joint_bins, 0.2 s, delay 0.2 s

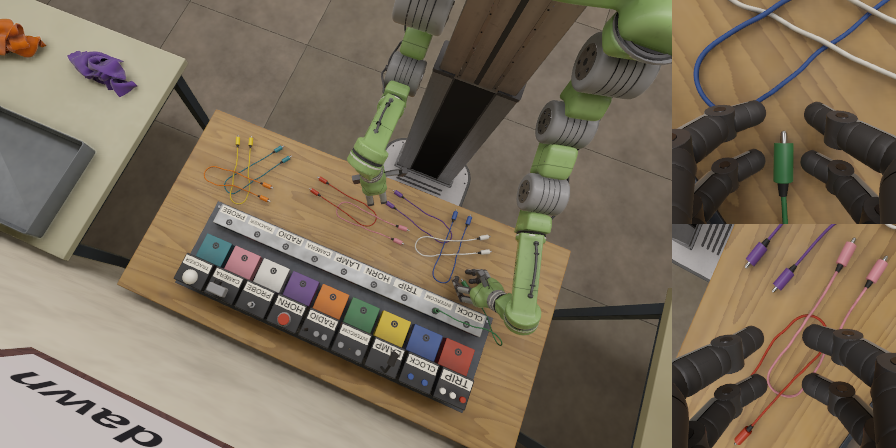R joints -1 -44 77 79 78 -158 44, 362 -152 167, -8 15 -98, 87 50 0, 24, tips 18 -20 146, 18 20 147, -18 20 147, -18 -20 147. L joints 13 13 31 39 71 -136 3, 475 207 29, -30 -40 -86, -80 60 0, 24, tips 18 20 146, 18 -20 146, -18 -21 146, -18 20 147. Torso joints 789. Base. Camera 750 -108 1237, -23 -10 -97, -40 92 0

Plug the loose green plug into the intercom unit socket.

128 129 128 127 128 128 128 49 128 128 128 128 128 128 128 128 128 128 128 128 128 130 126 127 127 129 127 45 128 126 128 128 130 128 128 130 128 128 126 128 128 128 128 128
